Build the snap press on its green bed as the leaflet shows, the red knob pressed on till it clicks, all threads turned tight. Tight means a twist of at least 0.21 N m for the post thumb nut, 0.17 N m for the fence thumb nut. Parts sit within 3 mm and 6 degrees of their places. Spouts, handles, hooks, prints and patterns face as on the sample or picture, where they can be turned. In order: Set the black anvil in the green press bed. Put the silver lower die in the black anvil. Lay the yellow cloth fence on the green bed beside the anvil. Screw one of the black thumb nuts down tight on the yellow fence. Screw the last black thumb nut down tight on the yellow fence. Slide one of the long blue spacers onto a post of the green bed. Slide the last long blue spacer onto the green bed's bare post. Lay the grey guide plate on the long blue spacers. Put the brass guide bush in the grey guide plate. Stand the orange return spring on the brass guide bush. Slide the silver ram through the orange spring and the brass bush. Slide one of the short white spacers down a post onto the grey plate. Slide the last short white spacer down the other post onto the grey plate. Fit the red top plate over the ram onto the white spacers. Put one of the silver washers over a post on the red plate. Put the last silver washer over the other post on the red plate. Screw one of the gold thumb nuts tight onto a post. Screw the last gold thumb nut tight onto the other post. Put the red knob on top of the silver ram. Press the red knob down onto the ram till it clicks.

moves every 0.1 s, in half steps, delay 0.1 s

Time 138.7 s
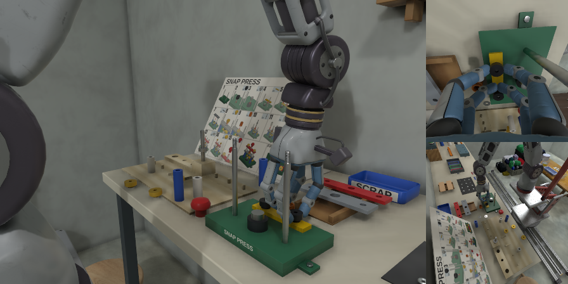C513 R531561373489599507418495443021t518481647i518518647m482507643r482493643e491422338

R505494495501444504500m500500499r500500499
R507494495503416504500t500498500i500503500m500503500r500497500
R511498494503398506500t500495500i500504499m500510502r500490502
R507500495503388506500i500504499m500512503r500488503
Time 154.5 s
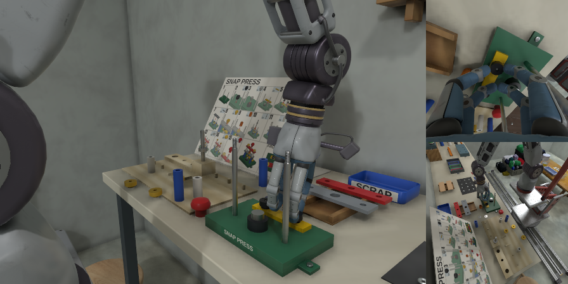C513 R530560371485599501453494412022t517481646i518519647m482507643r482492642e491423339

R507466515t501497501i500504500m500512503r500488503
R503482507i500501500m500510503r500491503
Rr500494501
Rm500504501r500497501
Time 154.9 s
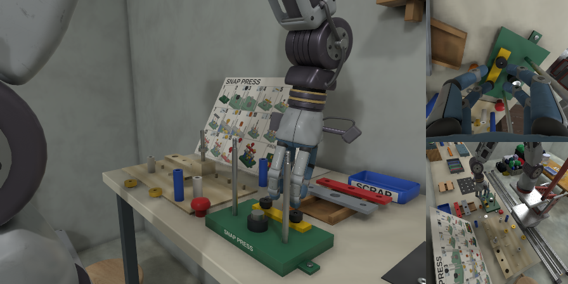C513 R532554374485599501453494412030t518477647i518523647m482519646r482481645e489421338

Rr500498501
R500498500
R500486500r500499500
R500468500
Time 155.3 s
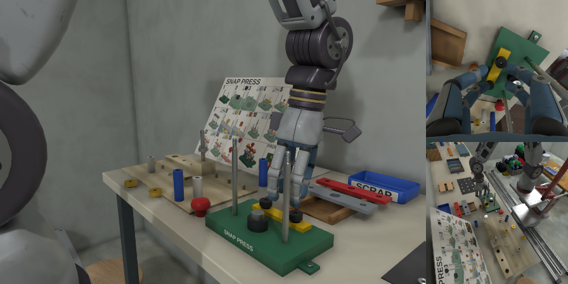C513 R531554374485599501453493412030t518477647i518523647m482523647r482477647e489421338

R500446500
R500430500
R500414500
R498408500500500502500
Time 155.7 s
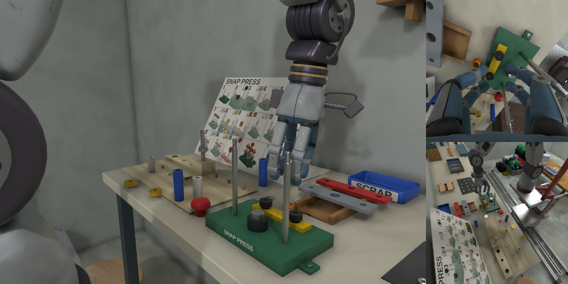C513 R532542374485599501453494412030t518477647i518523647m482523647r482477646e484418334

R500414500
R500432500
R500454500
R500472500
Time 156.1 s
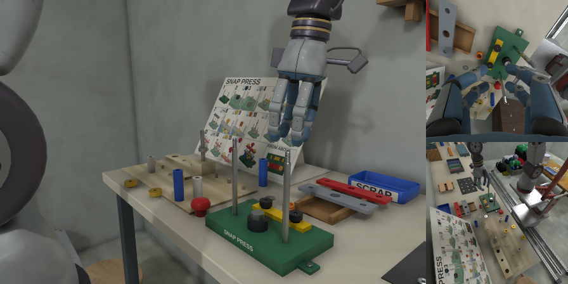C513 R531526374485599501453494412030t518477647i518523647m482523647r482477646e475414328

hold
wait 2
Rt500499500i500501500m500501500
Rt500491503i500509503m500509503r500491503
Rt500474504i500526504m500526504r500474504
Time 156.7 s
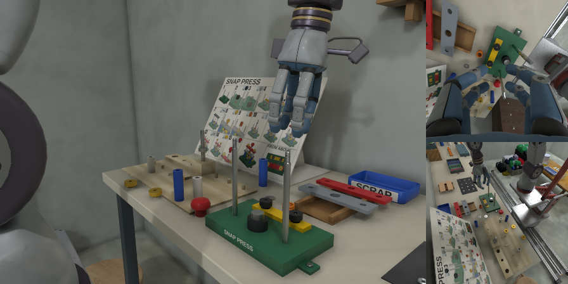C513 R532524374484599501453493412030t518477647i518523647m482523647r482477646e474413328

Rt500462502i500541502m500541502r500459502
Rt500460497i500541497m500541497r500459497
hold
Rm500513496
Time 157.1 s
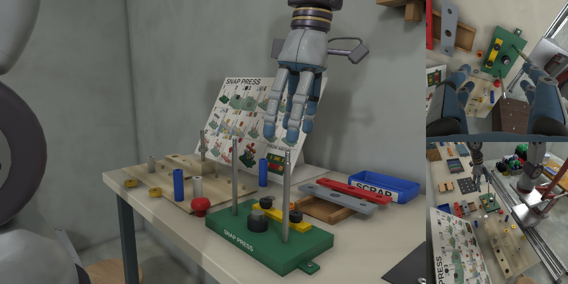C513 R532524374484599501453493412106t518439650i518561650m482561650r482439650e474413328

Rt500496498
Rt500499499
Ri500501500r500499500
Rt500507500i500498500m500498500r500502500
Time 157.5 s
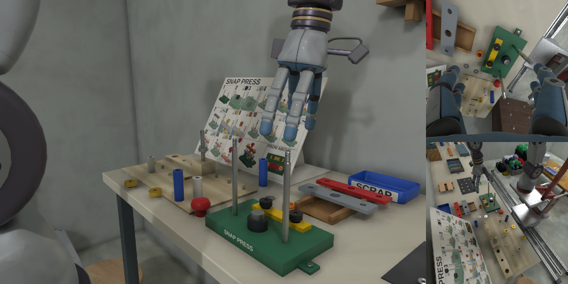C513 R532524374484599501453493412126t518426646i518573647m482573647r482427647e474413328

R499500504t500510500i500494500m500494500r500506500
R498502511t500512500i500491500m500491500r500509500
R497506517t500509500i500490500m500490500r500510500
R498508523t500507500i500490500m500490500r500510500
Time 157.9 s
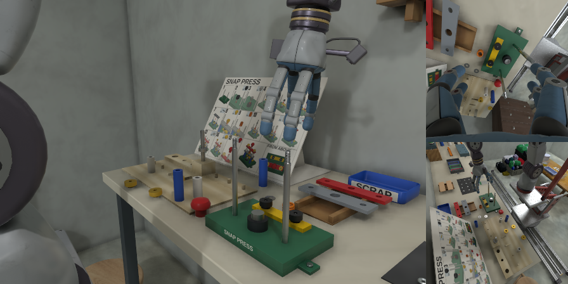C513 R531524375484599501453493412112t518438647i518566647m482566647r482434647e474413328

R499510527500500498500t500505500i500490500m500490500r500510500
R498510533t500504500i500489500m500489500r500511500
R495512538502498498500t500505500i500489500m500489500r500511500
R496514544502496498500t500506500i500489499m500489499r500511499
